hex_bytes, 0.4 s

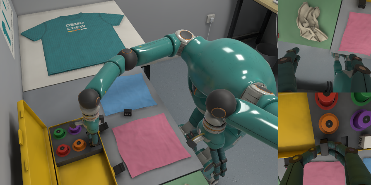R -186 842 589, -6 100 -2, -33 0 95, 15, tips 0 -17 145, 12 14 146, -12 16 146. L 200 677 417, 0 100 0, -48 0 88, 126, tips 0 75 145, 12 -74 147, -12 -74 147. Base. Camera 1689, 0 70 72, 100 0 0

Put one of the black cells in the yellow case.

7FA804844800800800FEE800800800800800800800800800800800800800800800000800800800800800800800800800800800800
